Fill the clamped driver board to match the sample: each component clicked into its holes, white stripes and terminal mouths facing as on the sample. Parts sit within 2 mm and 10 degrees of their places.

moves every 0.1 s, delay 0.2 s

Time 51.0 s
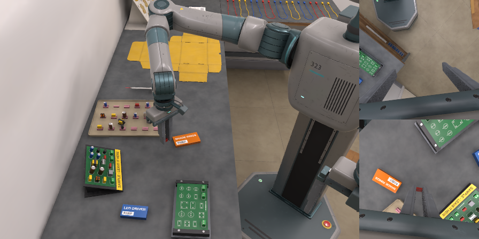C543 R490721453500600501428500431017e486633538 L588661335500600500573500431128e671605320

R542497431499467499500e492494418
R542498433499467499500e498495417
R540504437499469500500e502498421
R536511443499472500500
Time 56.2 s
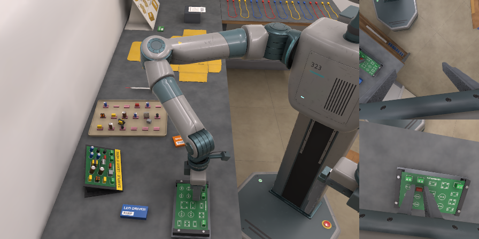C543 R517740408500600500496500400023e482640479 L588661335500600500573500432128e671605320

R500475501
R500463501
R497454508500502500506
R490449521500507500500e497470529
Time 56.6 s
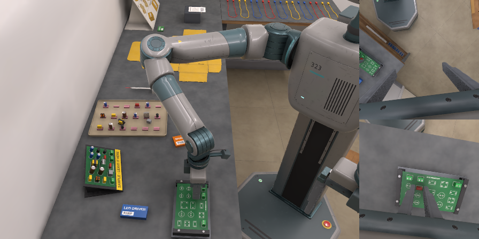C543 R517738409500600500496500400023e482638480 L588661335500600500573500432128e671606320

R481456539500513500500
R473472556500519500500
R467488567500522500500
R464498572500524500500
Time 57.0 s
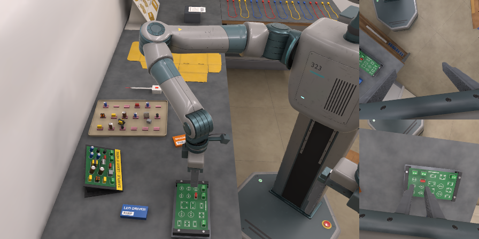C543 R514722414500600500490500401029e481629488 L588662335500600500573500432128e671606320

R463501573501525500500e505506581
R464502573501525500500
R465502573501525500500
R465501572501525500500
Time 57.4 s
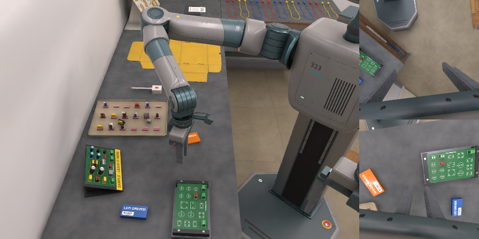C543 R502719436500600499464499407029e481630516 L588661335500600500573500432128e671606320

R465501573501525500500
R464501573501525500500
R464501573501525500500
R464501573501525501500
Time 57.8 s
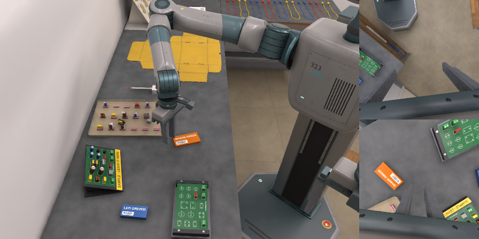C543 R490720460500600500439500421029e487634543 L588661335500600500573500432128e671606320

R464501572501525501500
R464501572501525501500
R465501572500525500500
R465501573500525500500
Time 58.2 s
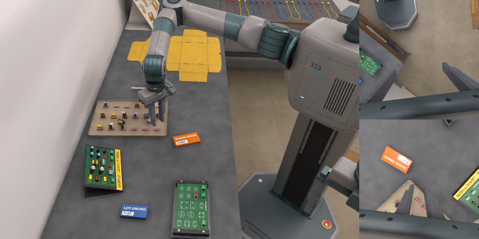C543 R478721484500600500419500441029e499640565 L588661335500600500573500432128e671606320

R465501573501525501500e532514532
R464501573501525501500e528514527
R465505569501524501500e523514520
R467512565501523501500
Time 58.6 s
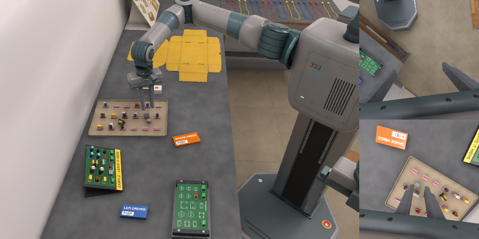C543 R466721507501600499406500466029e511645580 L588661335500600500573500432128e671606320

R473522555501519501500
R480533541501514501500
R488538526501509501500
R494536513
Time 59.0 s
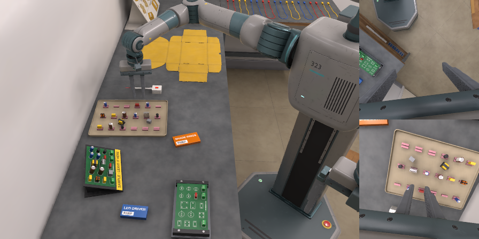C543 R455725529500600499400500492029e518649586 L588661335500600500573500432128e671605320

R498526506
R500514502
hold
hold
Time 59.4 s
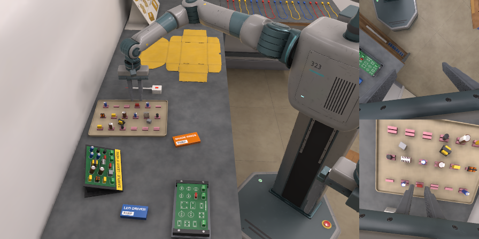C543 R452736536500600500400500500029e518648586 L588661335500600500573500432128e671606320

hold
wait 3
R501499499
hold
hold
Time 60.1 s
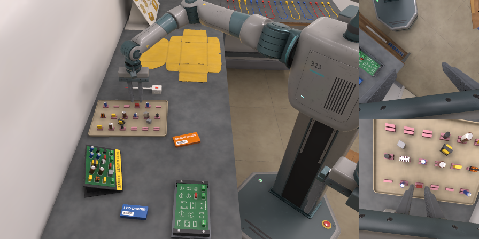C543 R452738536500600500400500500029e518648585 L588661335500600500573500432128e671605320

hold
R501505499
R501511499499499500500e495501496
R501516500e493502494
R501515500500499500500e496503496
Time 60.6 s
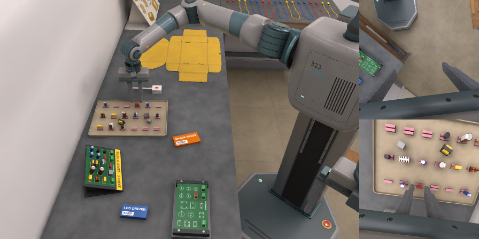C543 R451739536500600500400500500029e517648585 L588661335500600500573500432128e671605320

R501509500500499500500e495499496
R502504500500499500471e498499498
hold
hold
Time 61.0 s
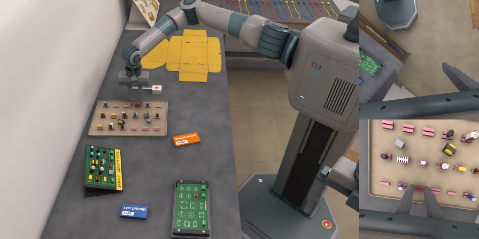C543 R451744535500600500400500499029e516649584 L588661335500600500573500432128e671606320

hold
R501497500
R501488500
R501476500
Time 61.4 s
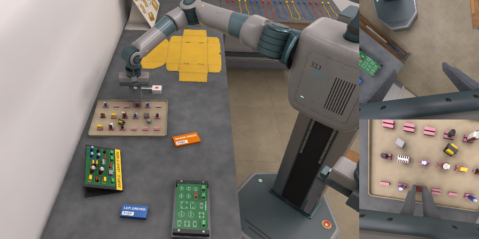C543 R452745536500600500400500498017e516649584 L588661335500600500573500432128e671606320

R502459499
R504447494500499500500
R512445478500493500500
R522452460500487500500e494498495
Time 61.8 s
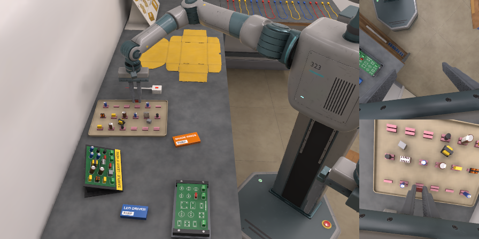C543 R452739536500600500400500498017e518649585 L588661335500600500573500432128e671606320

R531468443501482500500e485496487
R536482432501479499500e477493480
R539493427500477499500
R540497425499476499500
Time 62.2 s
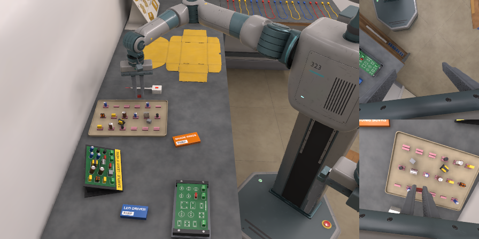C543 R458722522499600500401499484017e517648585 L588661335500600500573500432128e671606320

R541498425499476499500
R541498425499476499500
R541498425499476499500
R541498425499476499500
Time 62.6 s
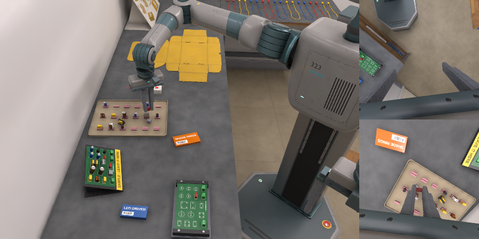C543 R470721498500600500409500458017e508644576 L588661335500600500573500432128e671606320

R541498425499476499500e461480436
R541498425499477500500e462478428
R540498425500477500500e465479423 Le498503499
R540498425499476500500e470481418
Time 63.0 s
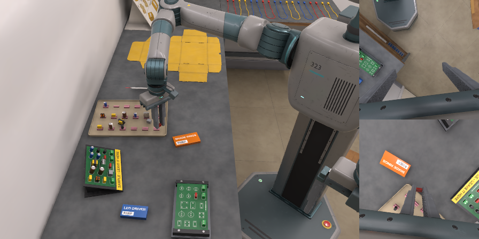C543 R482721476500600500421500438017e495638559 L588661335500600500573500432128e671606320

R540498425499476499500
R540497426499476500500
R540497426499477500500
R540498426500476500500
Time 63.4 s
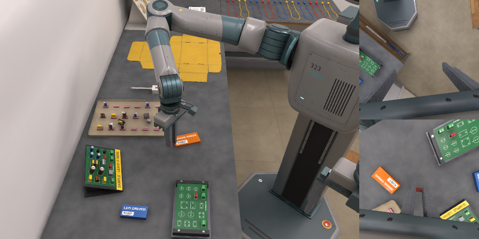C543 R496721449500600500444500417017e484631533 L588662335500600500573500432128e671607320

R540498425499476499500e498493408
R540499426499476499500
R538503430499478500500
R535511437499480500500
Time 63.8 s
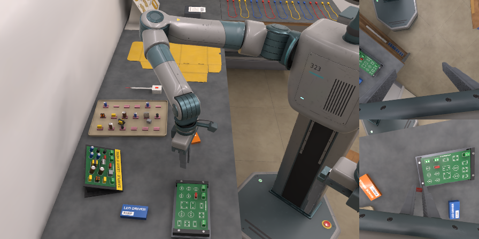C543 R508720424500600501468501405017e480628504 L588661335500600500573500432128e671607320

R528521449499484500500
R521531462499488500500e510520453
R513537477499492500500e507521469
R507538489
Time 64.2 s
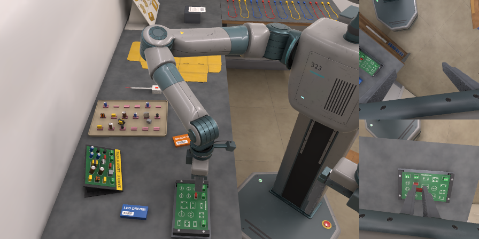C543 R519724404500600501490501401017e483629478 L588661335500600500573500432128e671606320

R502533496
R501525499
R500515500
hold
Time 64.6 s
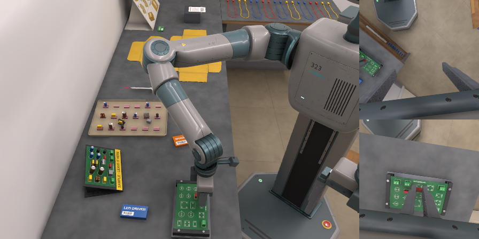C543 R522736399500600501495501400017e485636469 L588661335500600500573500432128e671606320

hold
hold
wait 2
R500499502
R499500503
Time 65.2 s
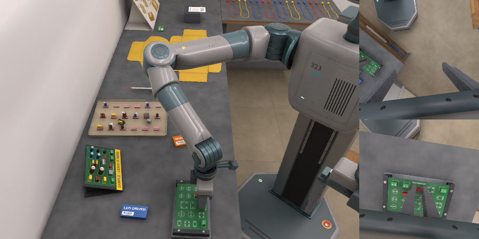C543 R522739399500600500495500400017e485639469 L588661335500600500573500432128e671606320

hold
hold
hold
hold
R501500500
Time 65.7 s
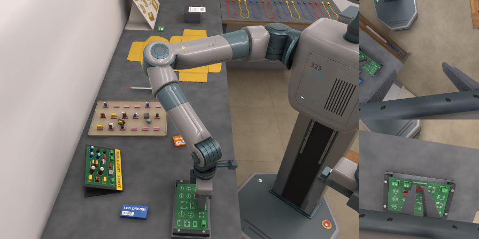C543 R521740399500600500495500400017e485639469 L588661335500600500573500432128e671606320

R501501500499499500500
R501502500
R501503501
hold
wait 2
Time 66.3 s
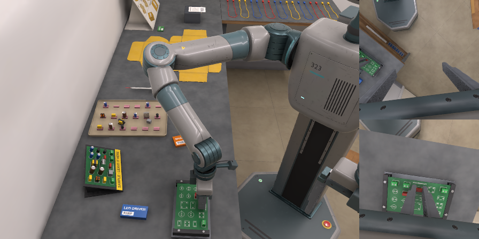C543 R521740399500600500496500400017e485640469 L588661335500600500573500432128e671606320

hold
R500503501
R500505501
R501507501
R501509501
R501510501
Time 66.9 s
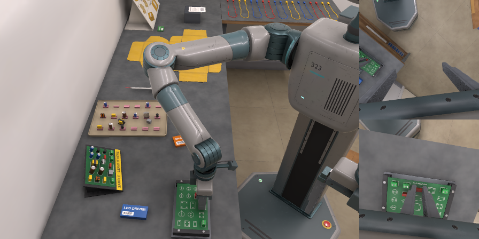C543 R521741399500600500496500400017e485640469 L588661335500600500573500432128e671606320

R500508501
R500503501
R500498501
R500497501
hold
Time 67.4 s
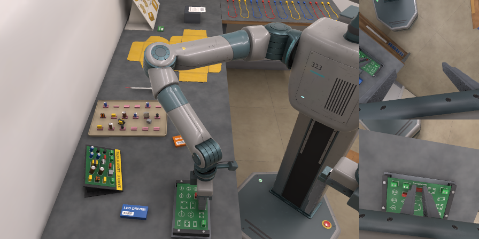C543 R521741399500600500496500400017e485640469 L588661335500600500573500432128e671606320

hold
hold
hold
hold
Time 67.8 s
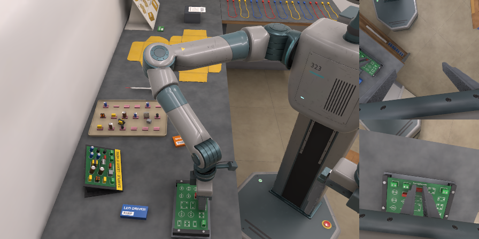C543 R521741399501600500496500400017e485640469 L588662335500600500573500432128e671606320

R500497501500500500510
R500497501500500500506
hold
hold
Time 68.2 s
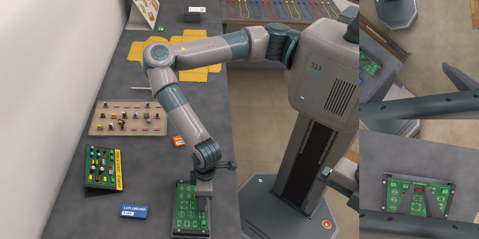C543 R521741399500600500496500400027e485640469 L588661335500600500573500432128e671606320

R501495501
R501487501
R501474501
R500461501
R494453507500503500506e498471512
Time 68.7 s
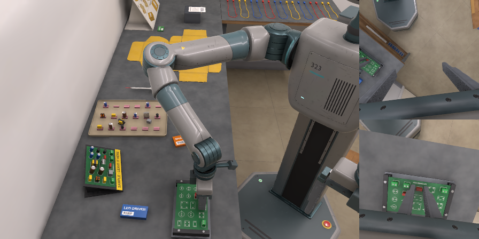C543 R521739399501600500496500400023e485639470 L588661335500600500573500432128e671606320

R483448517500507500500
R468457531500513500500
R454473544500519500500
R445489553500523500500e489498567
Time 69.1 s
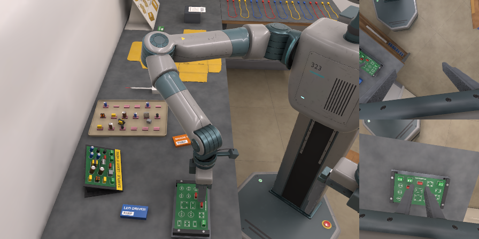C543 R520726401500600500493500400029e484631474 L588661335500600500573500432128e671606320

R440498556500524500500e492502568
R440501557501524500500e496503565
R440501557501524500500e499506564
R440501557501525501500e502506561
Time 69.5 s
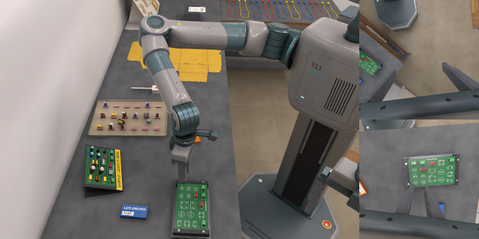C543 R503719416500600499470499405029e481628495 L588661335500600500573500432128e671606320

R440501557501525501500
R440502557500525501500
R440501556500525500500
R440501556500525500500e509507544
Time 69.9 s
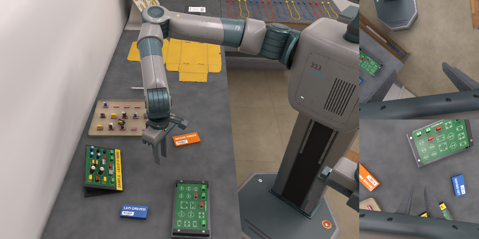C543 R483720434500600500445500417029e481630517 L588661335500600500573500432128e671606320

R441501556501525501500
R441501557501524501500
R441501557501524501500
R440501557500524501500
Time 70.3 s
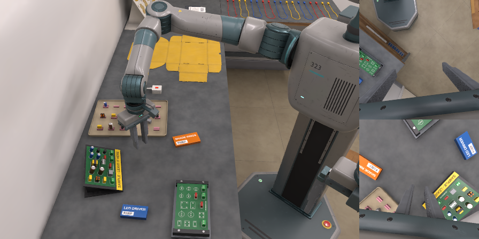C543 R465720450501600499426500433029e484632533 L588661335500600500573500432128e671606320

R440501556500525501500e506503516
R441501556500525501500
R440500556501525501500
R442503554501524501500
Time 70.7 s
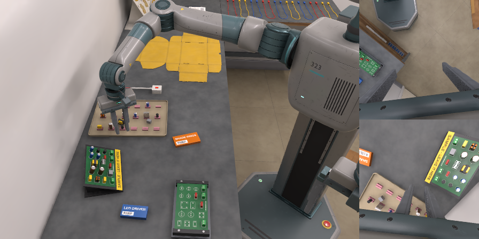C543 R446721469501600499410500456029e487635543 L588661335500600500573500432128e671606320

R445510552501522501500
R454521543501519501500
R466533532501514501500
R479538519501509502500
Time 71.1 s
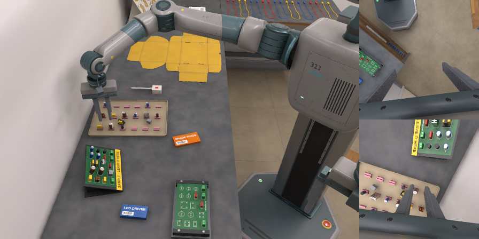C543 R426722487501600500402501483029e487636544 L588661335500600500573500432128e671606320

R490537510
R496527504500502502500
hold
R501505500
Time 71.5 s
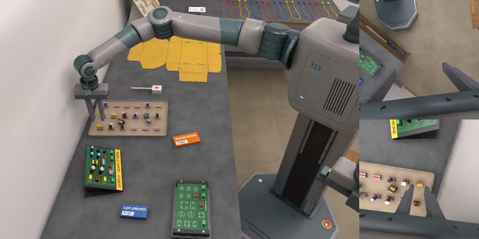C543 R414735498501600500400501499029e485641539 L588661335500600500573500432128e671606320

hold
hold
hold
hold
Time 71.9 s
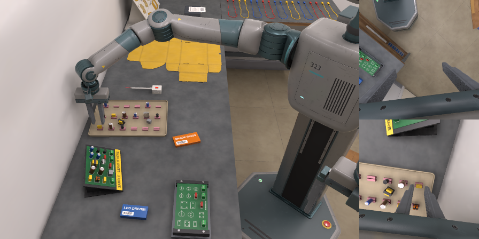C543 R414739499500600500400500500029e485643538 L588661335500600500573500432128e671606320

hold
R502498499
hold
R502497499
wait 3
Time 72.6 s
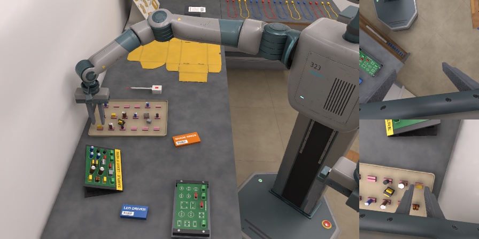C543 R414739498500600500400500500029e485643538 L588661335500600500573500432128e671606320

R502505500
R502512499500500499500
R502516499e496507487
R501515499e497506488
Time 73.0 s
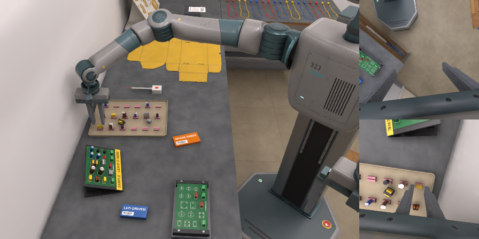C543 R414739498499600500400499500029e485643538 L588661335500600500573500432128e671606320

R502509500e498502492
R502504500500500500471
hold
hold
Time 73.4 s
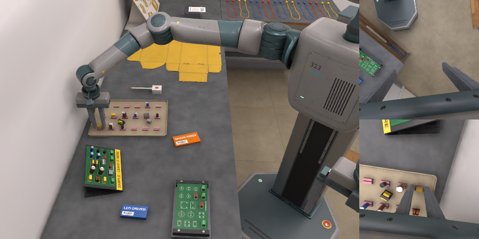C543 R414744498501600500400501500027e484645535 L588661335500600500573500432128e671606320

hold
R501497500
R501488500
R501477500
R502461499
